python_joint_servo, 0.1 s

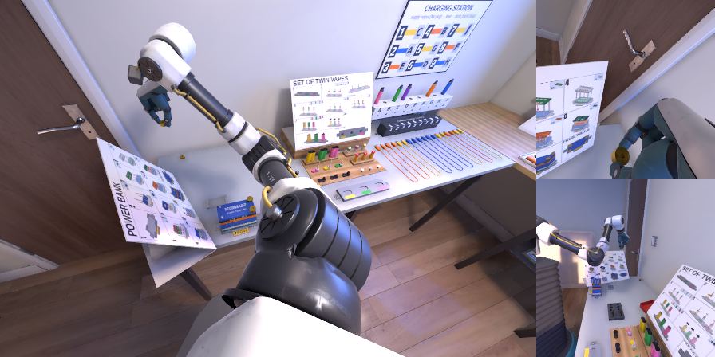R joints 41 51 106 53 -102 13, 498 -448 324, 0 0 -100, 100 0 0, 7, tips 15 31 124, 15 62 125, 6 45 62, -10 43 56, -22 42 51. Torso joints 348. Base. Head -69 47. Camera 35 -82 647, 22 -63 -74, -93 -36 3
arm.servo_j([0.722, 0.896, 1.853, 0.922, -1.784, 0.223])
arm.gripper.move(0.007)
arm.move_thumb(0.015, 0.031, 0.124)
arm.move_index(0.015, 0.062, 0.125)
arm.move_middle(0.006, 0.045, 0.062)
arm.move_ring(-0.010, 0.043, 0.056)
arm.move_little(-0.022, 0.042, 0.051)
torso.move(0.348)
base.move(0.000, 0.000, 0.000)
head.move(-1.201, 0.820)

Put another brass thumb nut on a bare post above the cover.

arm.servo_j([0.725, 0.891, 1.850, 0.917, -1.787, 0.219])
arm.gripper.move(0.000)
arm.move_thumb(0.016, 0.044, 0.120)
arm.move_index(0.017, 0.047, 0.120)
base.move(-0.025, 0.013, -0.106)
